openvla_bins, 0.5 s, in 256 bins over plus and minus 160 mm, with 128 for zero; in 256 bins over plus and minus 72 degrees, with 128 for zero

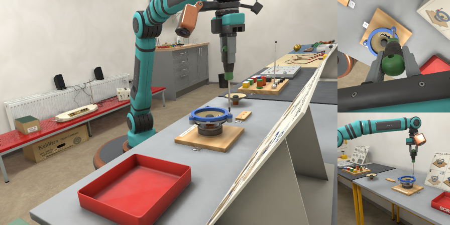R 176 -160 737, 9 95 30, 25 27 -93, 31. Camera 346, -8 -95 -30

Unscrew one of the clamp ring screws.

129 135 130 126 99 119 50
